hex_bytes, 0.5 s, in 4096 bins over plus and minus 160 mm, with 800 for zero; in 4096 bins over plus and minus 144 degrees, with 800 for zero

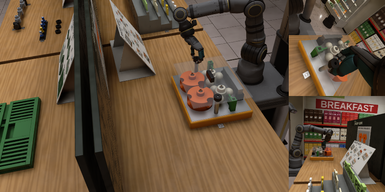R 180 808 1131, 0 100 1, 55 1 -84, 26, tips 12 21 105, 18 61 105, 4 58 106. Base. Camera 949, -5 67 74, 100 8 0

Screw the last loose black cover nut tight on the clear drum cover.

8158077FF7FE802B58E298108A37DB7F07787E67FF7B77EE800800800
